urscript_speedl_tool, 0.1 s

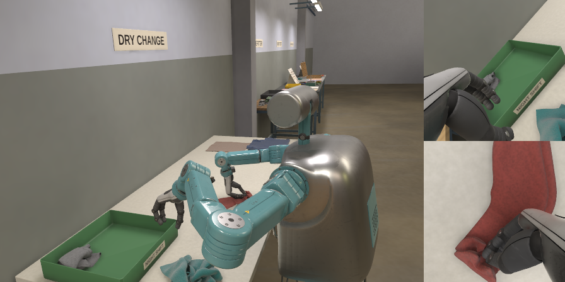R 131 710 1544, 84 54 10, -54 84 -6, 0, tips 12 45 123, 21 47 124, 5 55 127. L -158 517 942, -7 100 5, 85 8 -52, 43, tips 15 -18 124, 21 -75 125, 4 -76 126. Base. Camera 1539, -1 26 96, 100 5 0

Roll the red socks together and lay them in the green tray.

speedl(in_tool([-0.001, -0.009, 0.002, 0.00, 0.00, 0.00]), a=5) # right
rq_move(218) # right
set_thumb([-0.002, -0.069, 0.014]) # right
set_index([0.004, 0.038, 0.010]) # right
set_middle([0.003, 0.038, 0.007]) # right
speedl(in_tool([0.000, 0.000, 0.000, 0.00, 0.00, 0.00]), a=5) # left
rq_move(141) # left
set_thumb([0.000, 0.000, 0.000]) # left
set_index([0.000, 0.000, 0.000]) # left
set_middle([0.000, 0.000, 0.000]) # left
set_base([0.000, 0.000, 0.00])
